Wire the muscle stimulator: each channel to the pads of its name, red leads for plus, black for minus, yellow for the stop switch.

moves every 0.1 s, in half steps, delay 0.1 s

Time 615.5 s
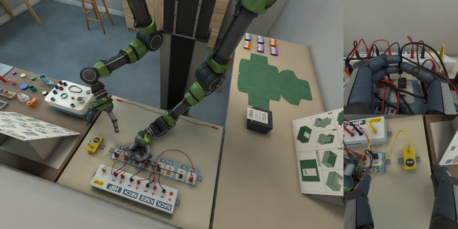C558 R424676338485581443404502528126t500425645i512574647m488574647e477618433 L467685298478493403403513521000t500508627i512490632m488491631e546621374

hold
hold
hold
hold
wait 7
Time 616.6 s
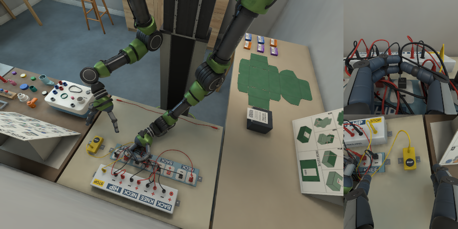C558 R424676338485581443404502528126t500425645i512574647m488574647e477618433 L467685298478493403403513521000t500508627i512490632m488491631e546621374

hold
hold
hold
hold
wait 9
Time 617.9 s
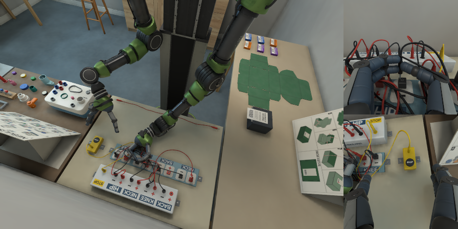C558 R424676338485581443404502528126t500425645i512574647m488574647e477618433 L467685298478493403403513521000t500508627i512490632m488491631e546621374

hold
hold
hold
hold
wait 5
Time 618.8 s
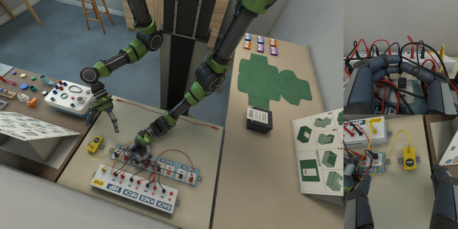C558 R424676338485581443404502528126t500425645i512574647m488574647e477618433 L467685298478493403403513521000t500508627i512490632m488491631e546621374

hold
hold
hold
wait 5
L500476500498498504500
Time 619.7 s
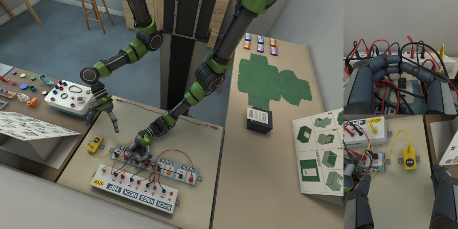C558 R424676338485581443404502528126t500425645i512574647m488574647e477618433 L467685298478493403403513521000t500508627i512490632m488491631e546621374

L513456499498498508500
L533432500501496513500
L554424504508496514500
L574428508517496513500t500483486m500520487
